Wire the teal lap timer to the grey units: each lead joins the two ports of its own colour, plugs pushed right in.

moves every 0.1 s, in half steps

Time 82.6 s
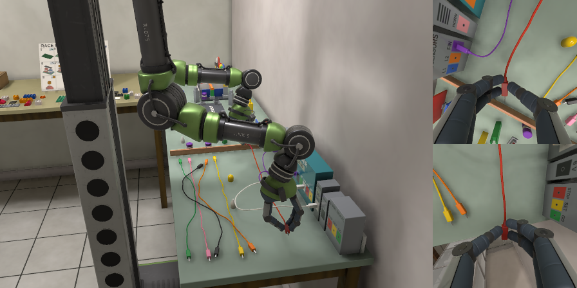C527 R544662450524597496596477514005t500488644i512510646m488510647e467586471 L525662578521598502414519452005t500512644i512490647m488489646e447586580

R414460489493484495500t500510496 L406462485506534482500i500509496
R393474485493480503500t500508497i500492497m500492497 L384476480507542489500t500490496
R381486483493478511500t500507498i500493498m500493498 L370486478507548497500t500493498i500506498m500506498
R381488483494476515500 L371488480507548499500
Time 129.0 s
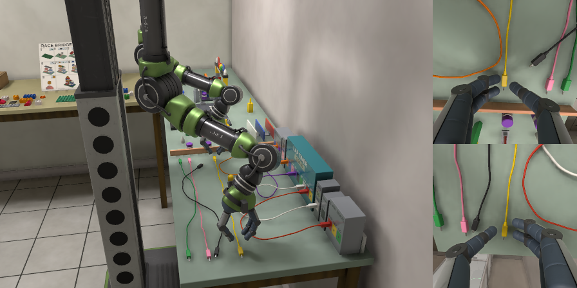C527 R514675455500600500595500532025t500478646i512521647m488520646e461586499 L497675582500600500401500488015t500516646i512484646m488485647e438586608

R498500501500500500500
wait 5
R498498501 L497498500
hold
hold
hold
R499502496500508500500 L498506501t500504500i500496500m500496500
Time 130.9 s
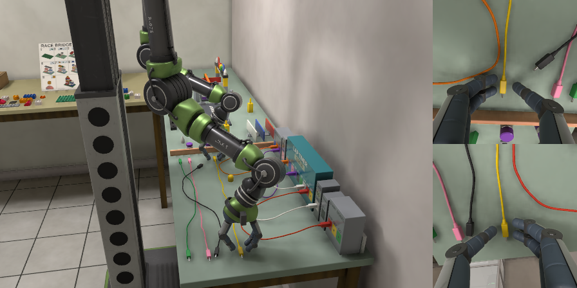C527 R515681451501600501599499512025t500478646i512521647m488520646e468586495 L496682582500600500401500488025t500521646i512479647m488480647e441586607

R498512501 L497508500
R498508501
hold
Lt500501500
hold
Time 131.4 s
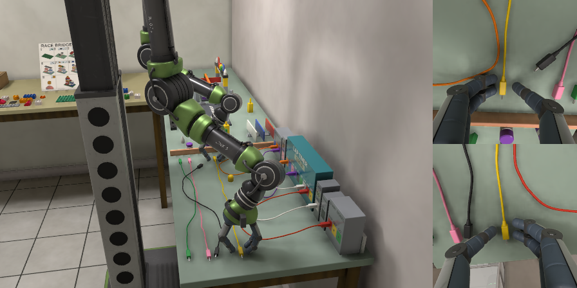C527 R515683451500600500599500512025t500478645i512521647m488520646e469586494 L496683582500600500401500488025t500521645i512479646m488480646e441586607

hold
Rt500504500i500495500m500496500 Lt500496500i500505500m500505500
R498502501500500500500
Ri500495500m500496500
Rt500505500i500495500m500496500 Lt500495500i500505500m500505500
Ri500495500m500496500 Li500505500m500505500
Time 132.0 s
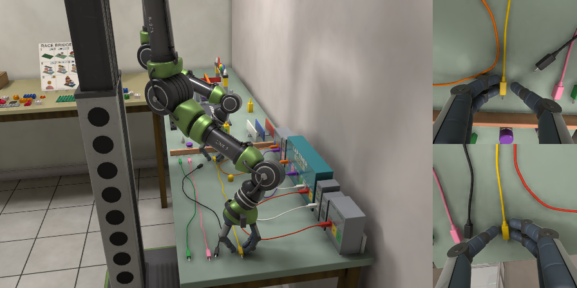C527 R515683451500600500599500512017t500481645i512516647m488516646e469586494 L496683582500600500401500488016t500518645i512484646m488484647e441586607

Rt500505500i500495500m500496500 Lt500495500m500505500
Rt500505500i500495500m500496500 Lt500495500i500505500m500505500
Rt500505500i500495500m500496500 Lt500495500i500505500m500505500
Rt500505500i500495500m500496500 Lt500501500i500502500m500501500
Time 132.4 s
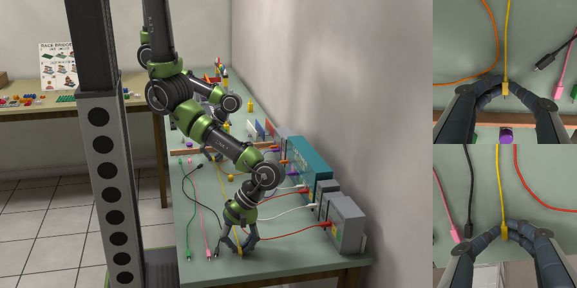C527 R515683451500600500599500512009t500485645i512511647m488512646e469586494 L496683582500600500401500488009t500514646i512488647m488489647e441586607

Rt500502499i500498499m500499499 L501504502t500496498i500503498m500503498
Rt500506497i500495497m500496498 Lt500491496i500506497m500506497
Rt500511495i500492496m500493497 Lt500487494i500508496m500508496
Rt500512495i500491496m500492497 Lt500488495
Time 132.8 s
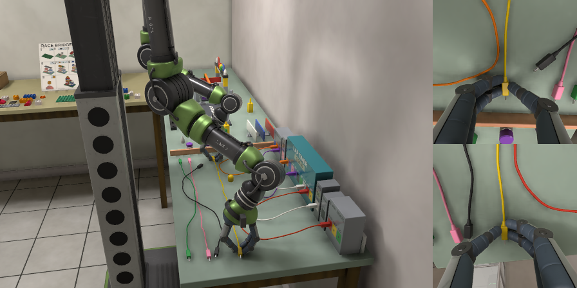C527 R515683451500600500599500512006t500487645i512509646m488511646e469586494 L496683582500600500401500488006t500513645i512490646m488490646e441586607

Ri500492497
Lm500508497
Rt500510496
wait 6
R498490501 L499492498
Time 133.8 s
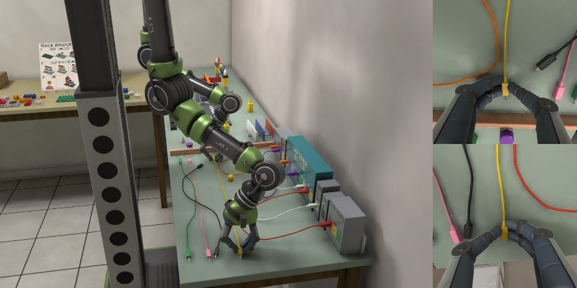C527 R515683451500600500599500512005t500487645i512509646m488510646e469586494 L496683582500600500401500488005t500512644i512490646m488490646e441586607

R498478504500498500500 L500478497
R501454507500494500500t500508497i500493498m500494498 L500454497499504493500t500492497i500506498m500507498
R500432510502486499500t500507498i500494498m500495498 L502432499496508485500t500493498i500505498m500505498
R504414512503474498500 L501414504493516475500
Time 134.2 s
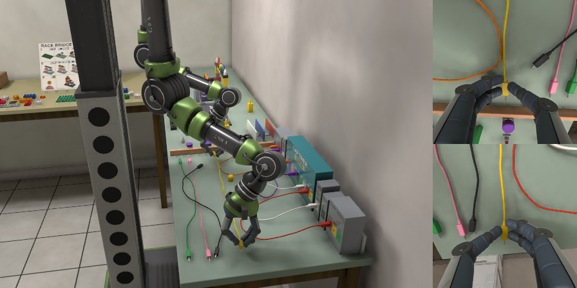C527 R516677452500600500599500515005t500488645i512509647m488511646e466586496 L497677581503600500401503490006t500512644i512489646m488490646e438586609

R507406515505462496500 L505406509492522468500m500506498
R515408519505456496500t500508497i500493497m500493498 L512410516492526465500t500491496i500507497m500507497
R524416527503452495500t500510496i500492496m500492497 L521418519494528467500t500490496i500508497m500508497
R534430537502452493500t500511495i500491496 L534430524497528471500
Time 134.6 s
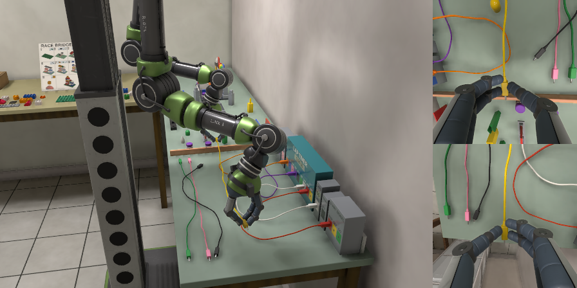C527 R519660456502600503591496540005t500488645i512509646m488511646e459586500 L499661584523597493403523504006t500512644i512489646m488490646e425584613

R542442546502452493500m500491496 L543442525500526474500t500492497i500507498m500507497
R543454547505458496500t500509496i500492497m500493497 L546454525502522480500t500493498i500506498m500506498
R538464544506464501500t500507498i500493498m500494498 L540466522503518485500t500494498
R528476532505476503500 L528476516503514488500
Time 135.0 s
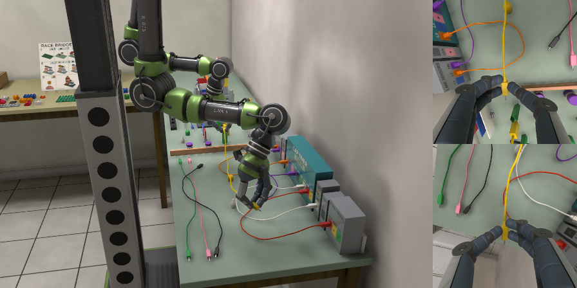C527 R525653462503600506580494559005t500488645i512510647m488511646e457586500 L506654587531594490407533515006t500512645i512489646m488490646e423583612

R517486522504484502500 L519486511t500493497
R509492511i500493497 L509492505
R504496505503496500500 L504496502502502499500
hold
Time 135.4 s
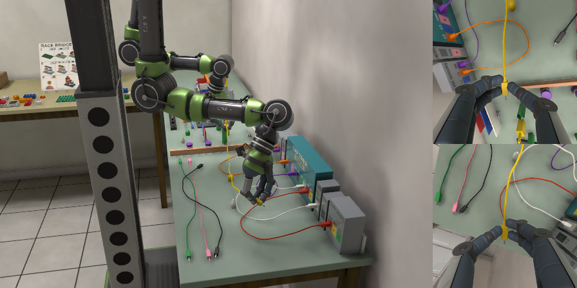C527 R527652465502600508576494565005t500488645i512509647m488511647e458586499 L509652588534593490409536520006t500512645i512489646m488490647e423583612

hold
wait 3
L497500502
hold
hold
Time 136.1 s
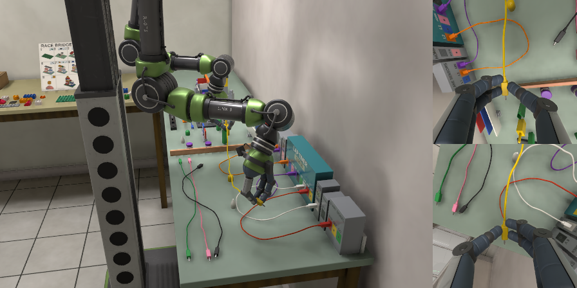C527 R527652465501600508576494565005t500488645i512509647m488511647e458586499 L509652588534594490409535520006t500512645i512489646m488490647e423583612

hold
hold
B505493495
B513481486
B521468475
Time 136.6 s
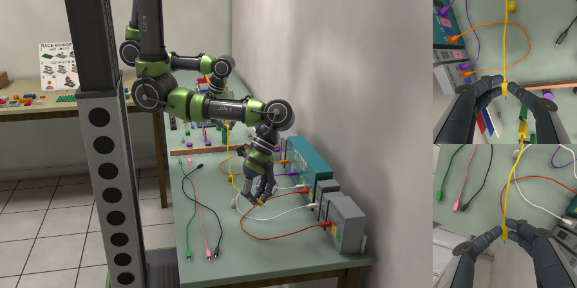C527 R527651463502600508577494564005t500488645i512509647m488511647e460586496 L510652587534593490409536521006t500512645i512489646m488490647e426583609

B527458468
R508508488501500502500 B531452464
B532451463
B530455466
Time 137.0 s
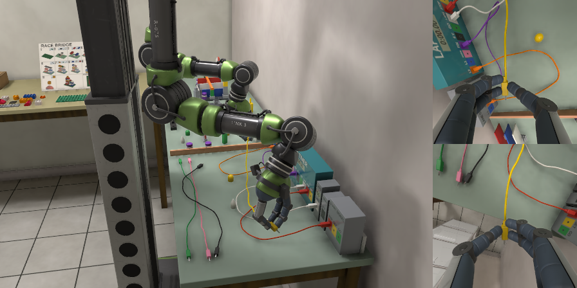C527 R535652435502600508583494555005t500488645i512509647m488511647e470586477 L531652560533594487411535530006t500512645i512489646m488490647e448583593

B524464472
L491498507499500498500 B516476481
B507489491
R493492511 L493500511
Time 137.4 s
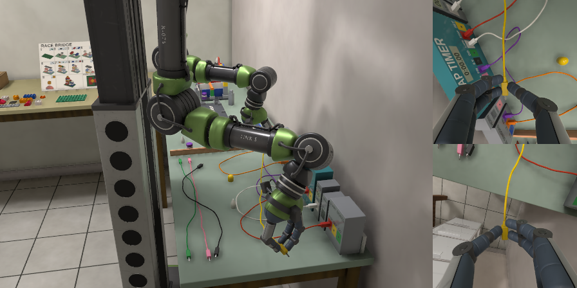C527 R537652419503600508586494550005t500488645i512509647m488511647e474586465 L540652543532594485413535536006t500512645i512489646m488490647e459583582

hold
hold
hold
hold
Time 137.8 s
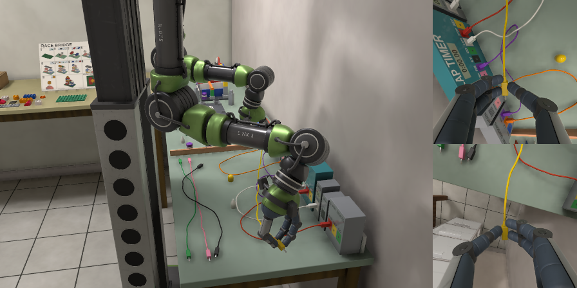C527 R536651421503600507586494550005t500488645i512509647m488511647e474586465 L539652546532593484414536535006t500512645i512489646m488490647e459583583

R501502494500500500500
R499500498
hold
hold
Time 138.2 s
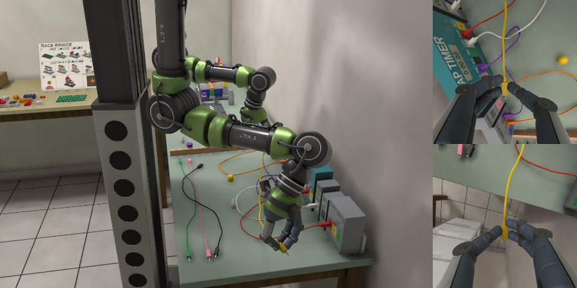C527 R537652420503600508586494550005t500488645i512509647m488511647e474586465 L540652544532593485414535536006t500512645i512489646m488490647e459583582

hold
hold
hold
R501500502500496500500 L500500497500502500500
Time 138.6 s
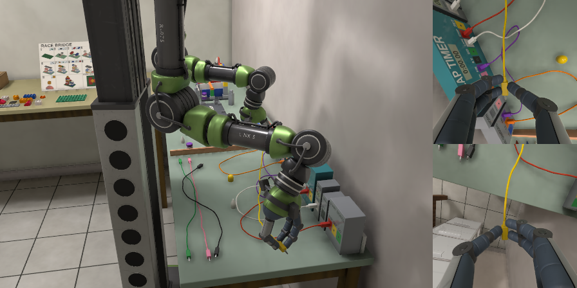C527 R536652420503600507586494550005t500488645i512509647m488511647e474586465 L540652545532593484414536535006t500512645i512489646m488490647e459583583

R505500506502490499500 L500498497500506500500
R511498514502482499500 L501498494502510499500
R518498519503472498500 L502498490502516499500
R526498526503464498500 L504500486503522498500
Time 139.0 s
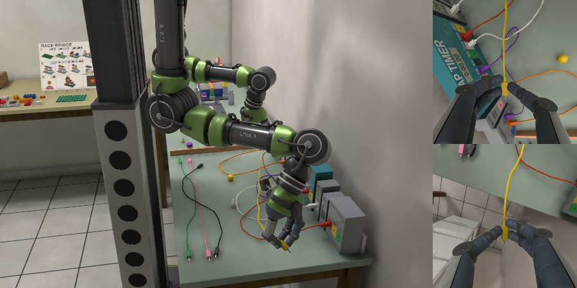C527 R538652421503600508583493556005t500488645i512509647m488511647e474586465 L540652544532593484415536539006t500512645i512489646m488490647e460583583

R531500529505456496500 L507500484503526498500
R535502534505452496500 L509500480503528498500
R537502537506452495500 L509500480503528498500
R537504540506452495500 L508502478503528498500
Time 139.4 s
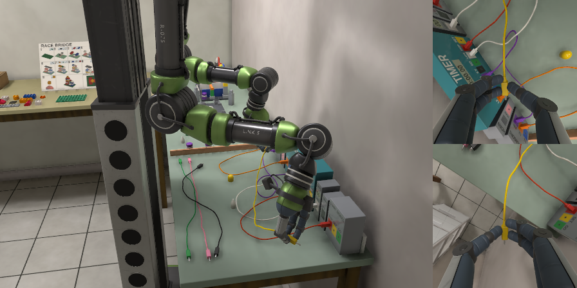C527 R544652427501599512564490576005t500488645i512509647m488511647e474586464 L542652541530593480423536553006t500512645i512489646m488490647e463584582

R538504541506452495500 L510504477504528499500
R541506544506452495500 L510506474504528499500
R543508547505452496500 L510508471504528499500
R547510552505452496500 L511510468506528501500
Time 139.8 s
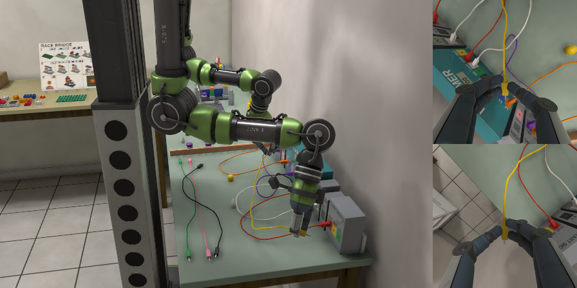C527 R549653433500599515544486589005t500488645i512509647m488511647e475586463 L543653537528594478431535564006t500512645i512489646m488490647e467585581

R548514557505452496500 L514512466506528501500
R550516560505452493500 L514516463505528503500
R553518563506452495500 L513518462505528503500
R555522566506450495500 L512518460505528503500
